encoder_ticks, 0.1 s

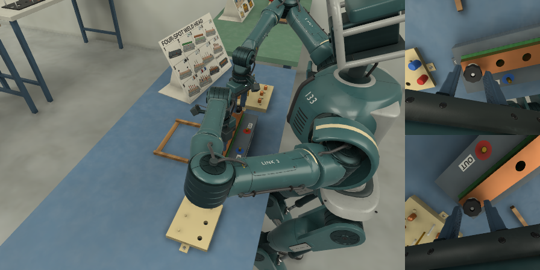R joints 126 36 -122 124 -70 68 103, 354 -129 102, 0 0 -100, 45 89 0, 42. L joints 104 42 -98 124 -80 85 -127, 355 131 101, -1 0 -100, -45 -89 1, 42. Torso joints 348. Base. Camera 184 723 736, 26 -69 -68, -94 -35 -1
3478,2455,664,3456,1253,2823,3221,42,3237,2529,928,3454,1140,3018,608,42,348,0,0,2048

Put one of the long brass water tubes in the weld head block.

3452,2468,693,3457,1235,2846,2969,42,3243,2529,921,3455,1142,3011,868,42,348,0,0,2048
